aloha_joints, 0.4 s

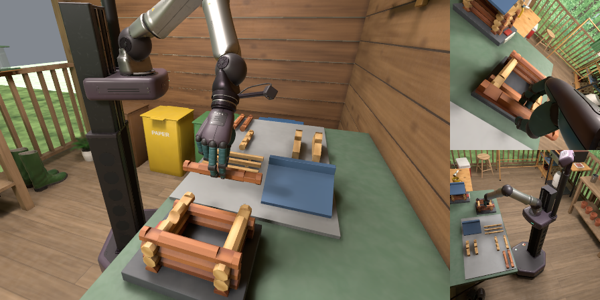R joints 24 58 -40 90 -2 25 70, 344 -496 150, 0 1 -100, -37 -93 -1, 21, tips 15 29 124, 23 65 125, 7 65 125, -10 42 56, -22 42 51. Torso joints 821. Base. Camera 305 -966 438, 9 89 -45, 100 -9 2
[0.420, 1.007, -0.699, 1.564, -0.032, 0.430, 1.213, 0.21, 0.015, 0.029, 0.124, 0.023, 0.065, 0.125, 0.007, 0.065, 0.125, -0.010, 0.042, 0.056, -0.022, 0.042, 0.051, 0.821, 0.000, 0.000, 0.000]

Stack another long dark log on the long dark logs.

[0.594, 1.106, -0.650, 1.394, -0.011, 0.435, 1.152, 0.06, 0.017, 0.049, 0.117, 0.023, 0.055, 0.122, 0.006, 0.053, 0.121, -0.010, 0.042, 0.056, -0.021, 0.041, 0.052, 0.822, 0.000, 0.000, 0.000]
